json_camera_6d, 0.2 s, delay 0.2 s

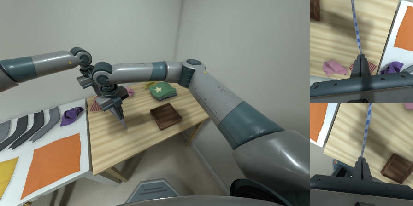R -185 73 563, 0 69 73, 69 -53 50, 2. L -341 -36 664, -1 69 73, -69 52 -50, 2. Base. Camera 662, 0 -68 -73
{"right": {"position": [-0.185, 0.073, 0.563], "rotation": [-0.725, -0.502, 0.472, 0.689, -0.527, 0.498], "gripper": 0.002}, "left": {"position": [-0.341, -0.036, 0.664], "rotation": [0.721, 0.507, -0.472, -0.692, 0.521, -0.499], "gripper": 0.002}, "base": [0.000, 0.000, 0.000]}

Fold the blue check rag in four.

{"right": {"position": [-0.189, 0.109, 0.570], "rotation": [-0.725, -0.503, 0.470, 0.683, -0.438, 0.585], "gripper": 0.003}, "left": {"position": [-0.346, 0.001, 0.670], "rotation": [0.728, 0.504, -0.465, -0.680, 0.438, -0.588], "gripper": 0.003}, "base": [0.000, 0.000, 0.001]}
